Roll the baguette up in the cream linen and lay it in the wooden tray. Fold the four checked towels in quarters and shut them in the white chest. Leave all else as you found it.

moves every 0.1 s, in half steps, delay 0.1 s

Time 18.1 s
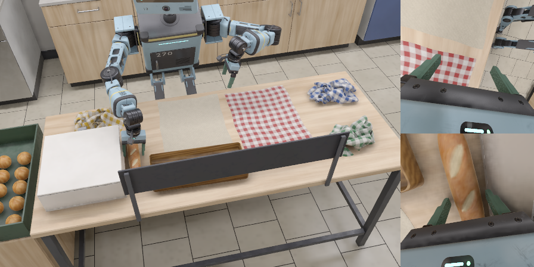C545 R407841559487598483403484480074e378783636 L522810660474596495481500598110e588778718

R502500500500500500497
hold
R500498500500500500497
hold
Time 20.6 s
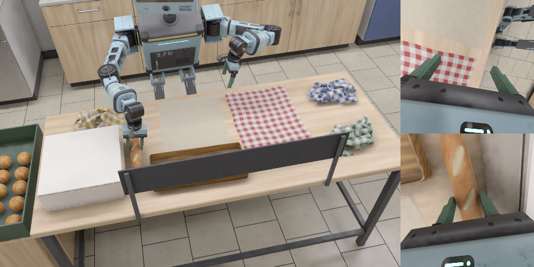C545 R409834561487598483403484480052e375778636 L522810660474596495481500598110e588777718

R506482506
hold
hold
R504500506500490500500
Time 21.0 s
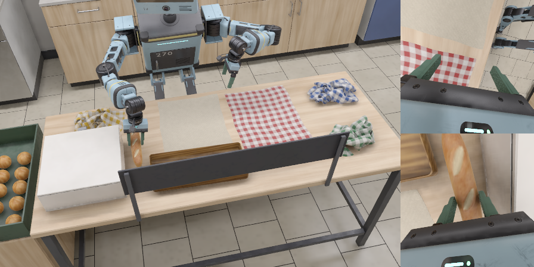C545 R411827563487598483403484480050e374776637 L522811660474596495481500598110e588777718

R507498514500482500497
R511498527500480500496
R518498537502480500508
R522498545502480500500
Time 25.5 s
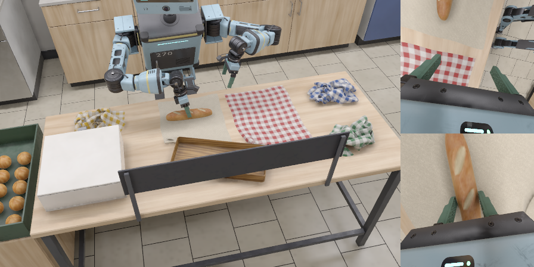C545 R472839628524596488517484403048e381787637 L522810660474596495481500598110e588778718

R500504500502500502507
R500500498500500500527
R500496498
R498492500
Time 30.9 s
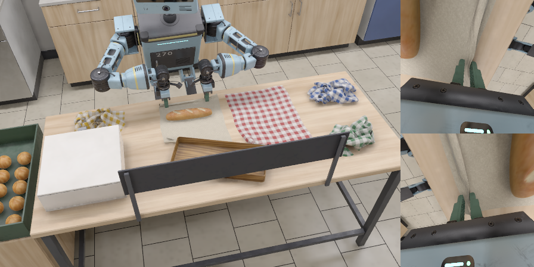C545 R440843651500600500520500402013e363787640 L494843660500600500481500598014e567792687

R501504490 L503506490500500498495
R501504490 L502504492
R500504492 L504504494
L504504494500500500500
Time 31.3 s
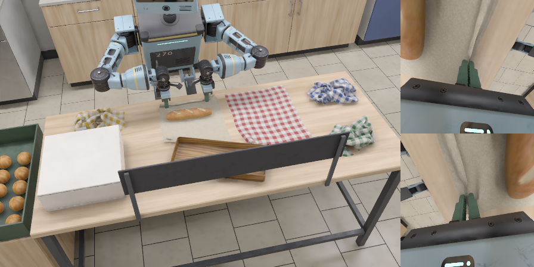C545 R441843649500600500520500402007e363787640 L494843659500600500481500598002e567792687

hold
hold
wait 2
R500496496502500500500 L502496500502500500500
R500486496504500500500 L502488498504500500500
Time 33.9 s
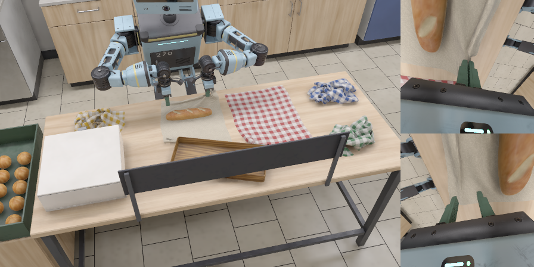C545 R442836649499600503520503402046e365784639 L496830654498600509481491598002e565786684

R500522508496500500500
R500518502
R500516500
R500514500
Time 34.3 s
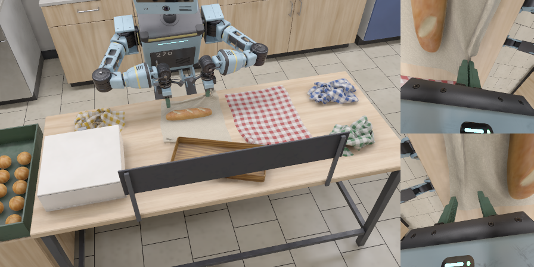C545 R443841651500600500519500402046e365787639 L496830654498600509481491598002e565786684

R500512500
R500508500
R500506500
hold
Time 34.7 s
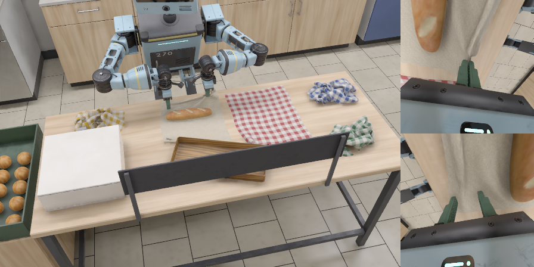C545 R443843651500600500519500402046e365788639 L496830654499600509481491598002e565786684

hold
R500506500500500500492
hold
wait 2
R500506500500500500494
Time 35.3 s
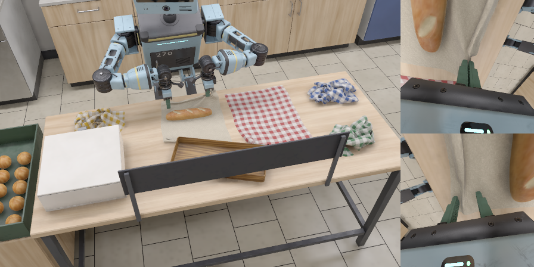C545 R443843651500600500519500402038e365788639 L496830654498600509481491598002e565786684

hold
hold
hold
R500506500500500500493
hold
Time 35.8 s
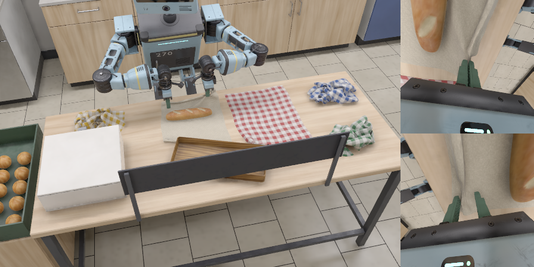C545 R443843651500600500519500402032e365788639 L496830654498600509481491598002e565786684

hold
hold
R500506500500500500494
hold
hold
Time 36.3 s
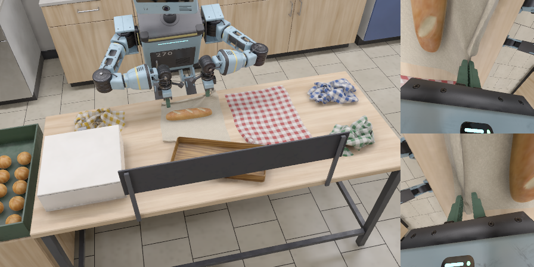C545 R443843651500600500519500402020e366788639 L496830654498600509481491598002e565786684

hold
R498506498500500500492
hold
hold
hold
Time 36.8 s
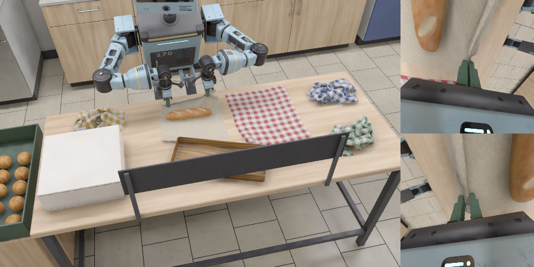C545 R443843651500600500519500402012e365788639 L496830654498600509481491598002e565786684

R500506500500500500494
R500506500500500500494
R498506500500500500495
hold
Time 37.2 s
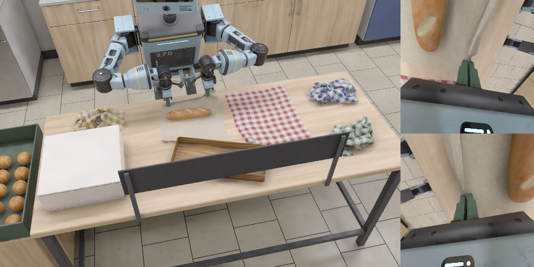C545 R443843651500600500520500402003e365788639 L496830654498600509481491598002e565786684

hold
hold
hold
hold
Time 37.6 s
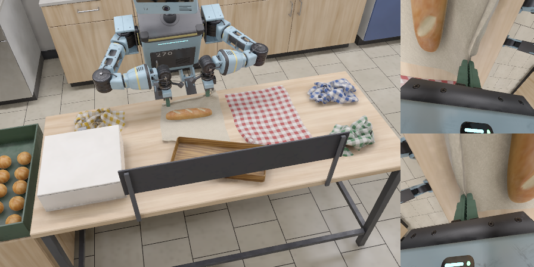C545 R443843651500600500520500402002e365788639 L496830654498600509481491598002e565786684

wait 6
R500500498504502502500
R500494498506502502500
R500482496506500500500 L500498498
R498472494506500500500 L500496498502500500500
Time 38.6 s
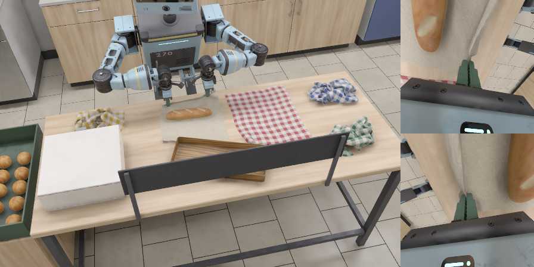C545 R443843651499600502519502402002e366788639 L496830654498600509481491598002e565786684

R498466492508500502500
R501464490508500502500 L500498498
R503466490506500500500e502474496 L500496498
R503468488506500500500e504476496 L500494498502500502500
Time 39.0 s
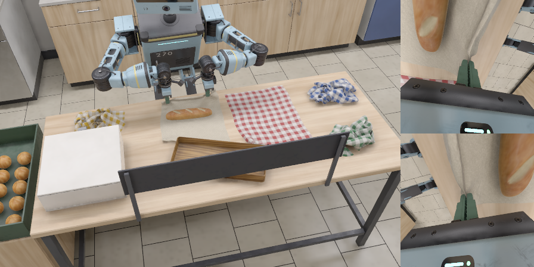C545 R443835649498600508519508402002e366785639 L496829653498600510481490598002e565785683

R501468484506500500500 L500488494504500502500
R503468480506500500500 L503482490506500500500
R503468474506500502500 L503474484506500500500e494472492
R506470468506500502500 L503470478506500502500e494460492
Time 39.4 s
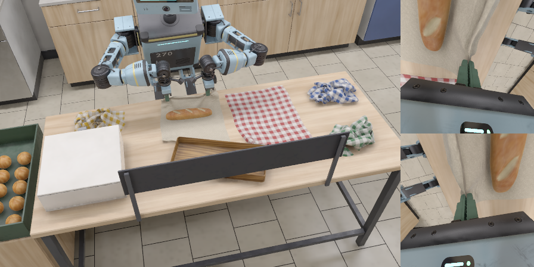C545 R443829646498599512519512402002e366781638 L496826652498599512481487597002e565785683

R508476466506500500500 L505474474506500502500e491468489
R506482466506500500500 L506478472506500500500e487480487
R506488466508500500500 L506486470508500500500e487480487
R506492466510500503500 L506490466510500503500e489474489
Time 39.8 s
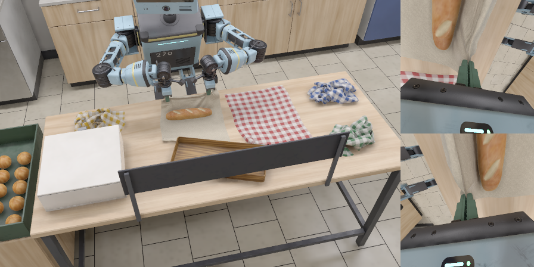C545 R444823638497598518519518403002e369778637 L497820646497598518481482597002e563778681

R508496464510500503500 L508494462510500503500e485484487
R508496464508500502500 L508494460510500503500e477492483
R506498466508500502500 L508496462510500503500e477486483
R506500468510500501500 L508498462510500503500e479480485
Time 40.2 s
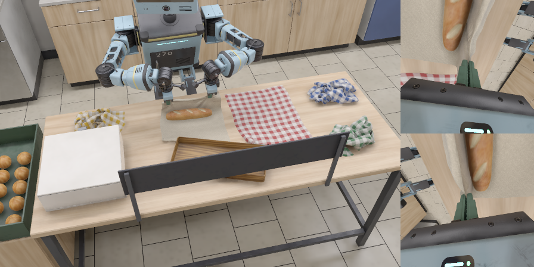C545 R446822631495597525518525405002e373777637 L499819638495597526482474595002e559774677

R506502470510500501500e522494497 L506502466510500503500e477488483
R506502472508500502500e524480497 L506504468508500500500
R505506474508500502500e522486499 L508512472508500500500
R505514476510500501500 L505520474508500502500
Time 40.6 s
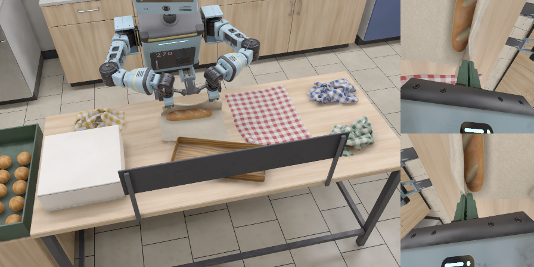C545 R447823624493595532518533407002e378776636 L500820630494594532482467593002e553772674

R503516478510500501500 L505522474508500502500
R503518480508500502500 L505524476508500500500
R503516480508500502500 L503524478510500501500
R505516482508500502500 L503524482508500502500
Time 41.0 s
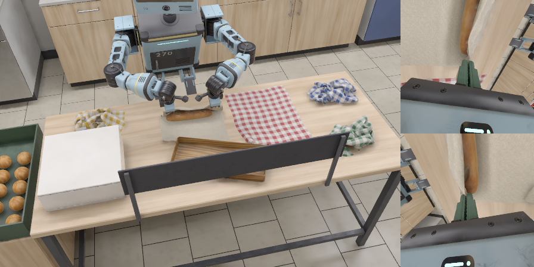C545 R448826620492592539518539410002e383777636 L501825625493592539482461590002e548774670

R503520484508500500500 L503528484508500502500
R503522486506500500500 L505532486508500500500
R503524486506500502500 L503534488508500500500
R503524486508500502500 L501534490506500502500
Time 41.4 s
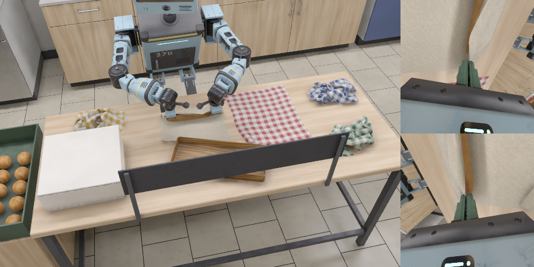C545 R449830616492589544517545412002e388780636 L502831622492589545483455588002e542778667

R503520490508500502500 L502528492506500502500
R500514496506500500500 L500518494506500500500
R500506498 L500510498504500500500
hold
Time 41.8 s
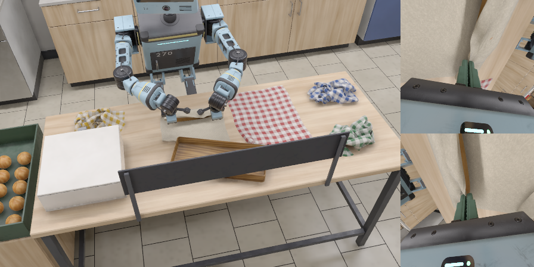C545 R449834615490587548517549415002e393782637 L502836620490587548483451585002e537782666

hold
hold
hold
R500504498 L500502498
R500508496 L500506496
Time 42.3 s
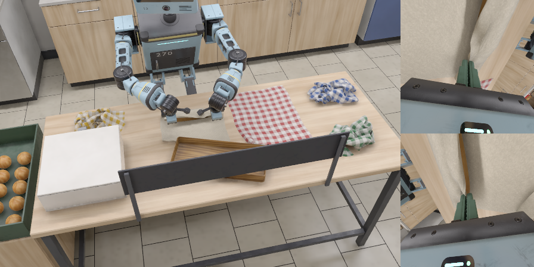C545 R449834615491587549517549415002e393783637 L502836620490587549484450585002e536782666

R500510494502500502500 L500510496
R500508492502500502511 L500510496500500500511
R502506494500500500500 L502506494
R502502496500500500516 L500500496500500500521
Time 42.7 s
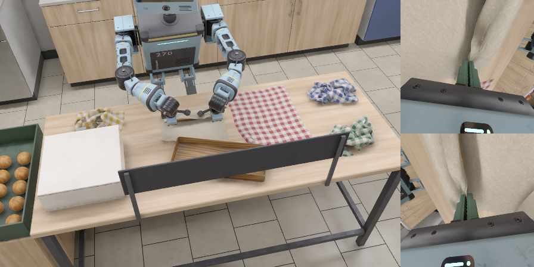C545 R449836613490586549516550415010e396783637 L502838619490587549483450585005e535783665

R500498496 L500498496
R500496494498500500500 L502496494
R501490490494500498500 L502490492496500498500
R501482486490500497500 L503482488490500497500
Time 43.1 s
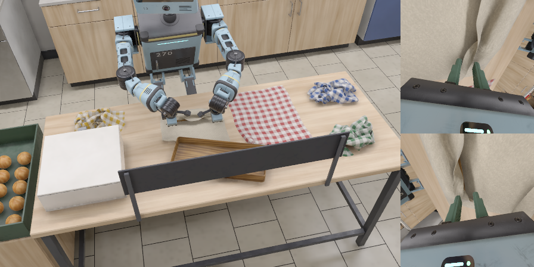C545 R449836612490587549516550415026e397783637 L502838618490587549483450585026e534783665

R501472484488500497500 L505472486488500497500
R501466484488500497500 L507466486488500497500
R499462486488500497500 L505462488488500497500
R497460488488500497505e480468497 L506458492488500497505e522468509
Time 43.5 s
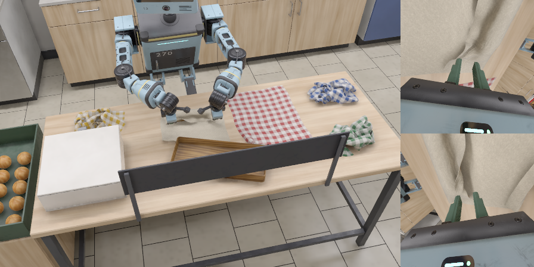C545 R450830609492590542517543411026e395779637 L503832616492590542483457589026e536779665

R490458495484500497500 L512456501484500497500e539464514
R484454501482500497505 L518452509482500497508
R475450509480500497500 L525448519480500497500
R467446510480500497504 L533442526480500497504
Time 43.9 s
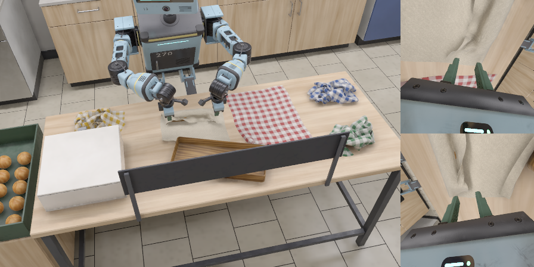C545 R448821608494595531518532407036e387773636 L506823615494595531482468593036e544772668

R461446514482500497500 L538442532480500497500
R459446516482500495505e431466510 L540442534480500497505
R461452516482500495500 L538448534482500495500
R467458512480500497505 L534456530482500495505
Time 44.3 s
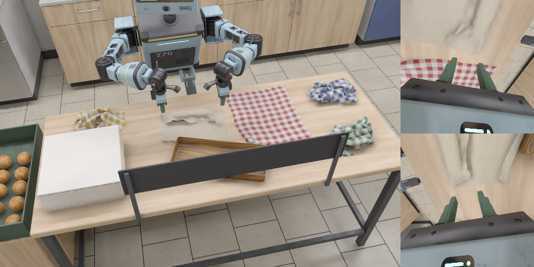C545 R441811610496598518519518404045e373766637 L513812621496598517481482597045e559766678

R475472509480500497500 L525468519482500497500
R484480505482500497500 L517478511482500497500
hold
R498498500498500500500 L502498502
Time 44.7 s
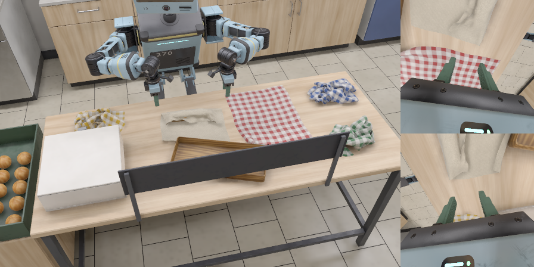C545 R434803612500600502519503402050e363762640 L519803626499600503481497598050e567762686

R500500498 L500502498500500500500
hold
L500500500 B501500500
B509500500
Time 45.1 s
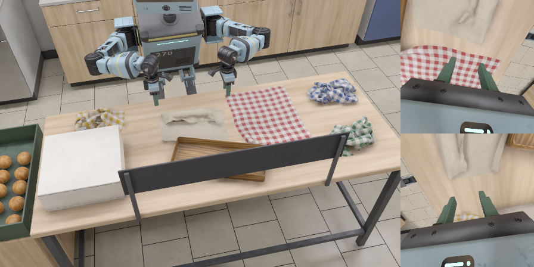C545 R434802612500600500519500402050e362762640 L520802626500600500481500598050e568762687

B523500500
B538500499
B550500499
B555500499
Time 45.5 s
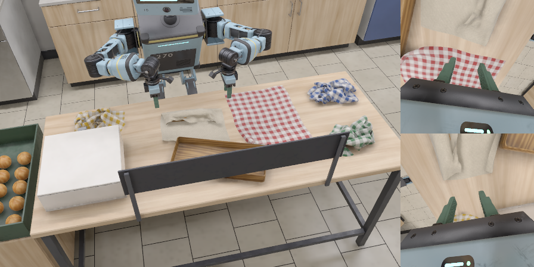C545 R435801604500600499519499402050e364762631 L522802618500600499481501598050e570762678

B554500499
B548500499
B535500499
B520500499
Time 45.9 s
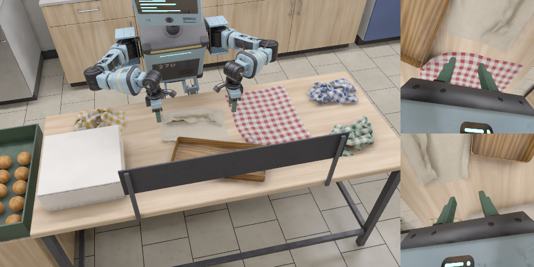C545 R439802580500600500519500402050e368762609 L526802594500600500481500598050e574762655

hold
hold
hold
L500500500
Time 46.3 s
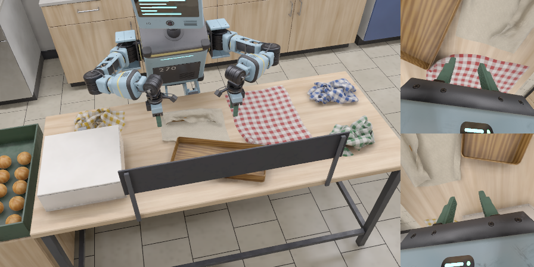C545 R440802575500600500519500402050e369762604 L527802589500600500481500598050e575762649

hold
hold
hold
L491512489500510500500
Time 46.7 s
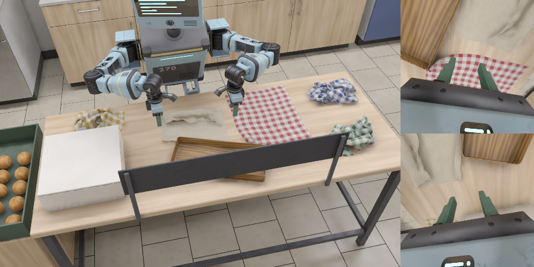C545 R440802576500600500519500402050e369762604 L526802590500600500481500598050e575762650

L481526473500520500497
L468544454500524500500
L457556442500524500500
L453562435500524500500
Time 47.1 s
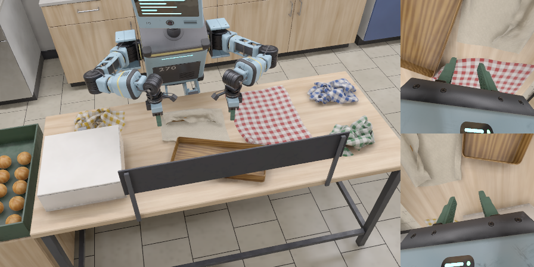C545 R440802576500600500519500402050e369762604 L523807584500600500493500600047e570765645

L457558440498524500497
L465548452498524500500
L476534465498522500500
L487516481498512500500
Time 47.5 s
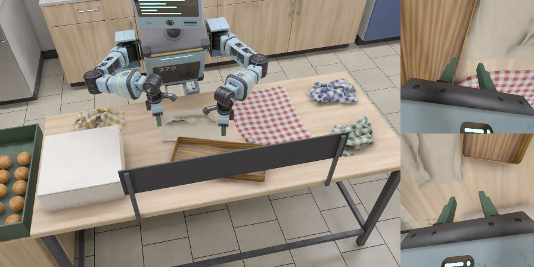C545 R440802576500600500519500402050e369762604 L513820572500600501512499599044e558771635

hold
hold
L502500500500500500500
hold
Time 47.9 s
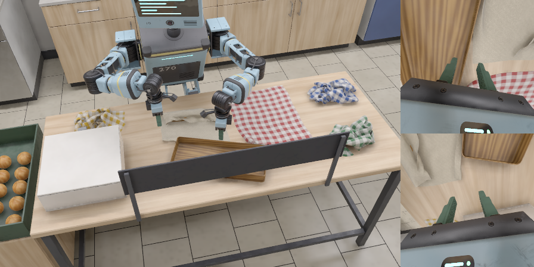C545 R440802576500600500519500402050e369762604 L512822570500600500517500599044e556772634

hold
R496502502 L500508500500500500497
R490504505 L500520500500500500496e502504502
R483508511 L500538502e502510500
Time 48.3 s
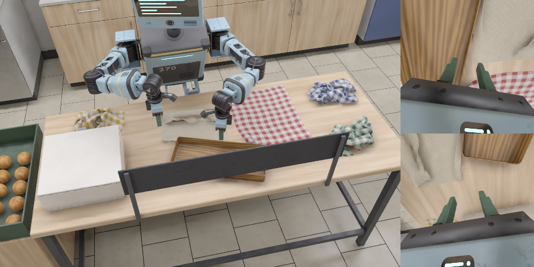C545 R440802576500600500519500402050e368762604 L512823570500600500517500599041e556772634

R477512513 L498548502
R475514513 L500554502
R477510513 L500548500500500500496
R481508511 L500540500
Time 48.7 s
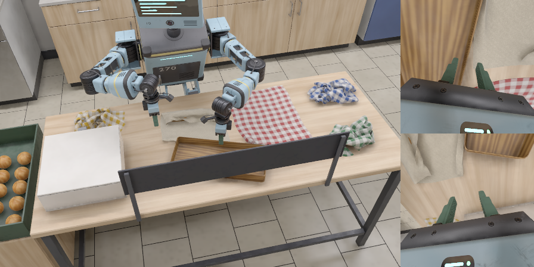C545 R435804578500600500519500402050e363764605 L512832570500600500517500599040e556776634

R488506507 L500528500
R494504504 L500514500
L500506500
hold
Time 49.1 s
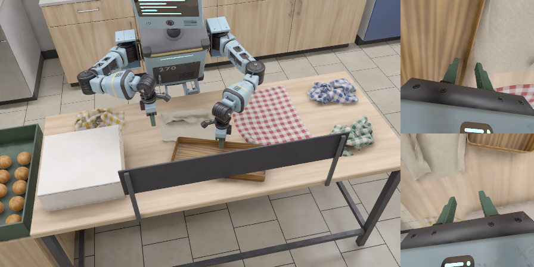C545 R432806580500600500519500402050e360765607 L512839570500600500517500599036e556779634

hold
L500498500500500500464
hold
hold
hold
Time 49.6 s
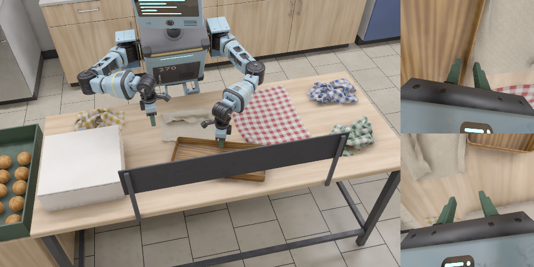C545 R432806580500600500519500402050e360765607 L512839570500600500517500599021e556779634

hold
hold
hold
hold
L500494500
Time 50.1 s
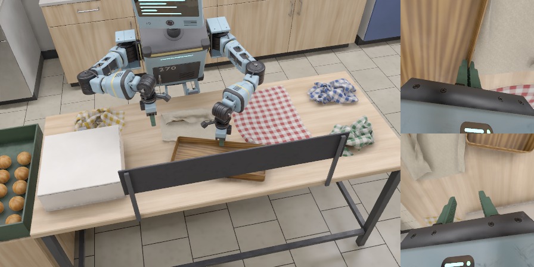C545 R432806580500600500519500402050e360765607 L512839570500600500517500599003e556779634

L500488498
L500482496
L498482494
L494486494498496500500
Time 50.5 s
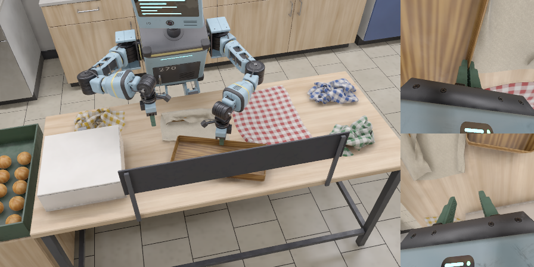C545 R432806580500600500519500402050e360765607 L512836569500600501517499599003e555779634

L491492489496492500500
L483494485496492502500
L477496481498492502500
L473498481498492500500
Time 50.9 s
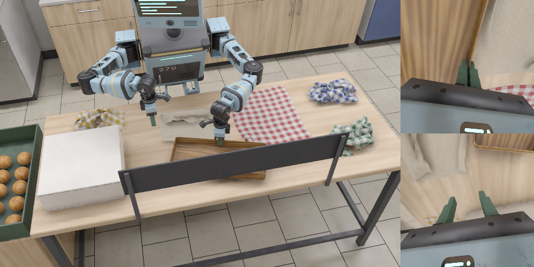C545 R432806580500600500519500402050e360765607 L509835567500600500512500599003e553778633

L471498480498490500500
L469498482498490500500
L467498486498492500500
L464498490498492500500e469492486
